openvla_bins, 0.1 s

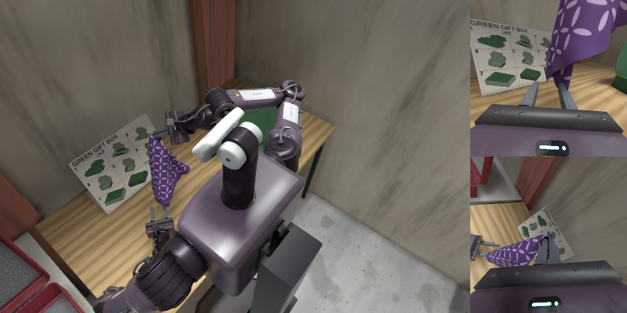R -274 -80 1084, -83 18 53, -21 -98 -1, 2. L -330 224 1313, -27 -70 66, 96 -20 18, 40. Base. Camera 2073, 1 -64 -77

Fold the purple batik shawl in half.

128 128 128 128 128 128 8 126 122 134 130 128 128 93 128 128 128
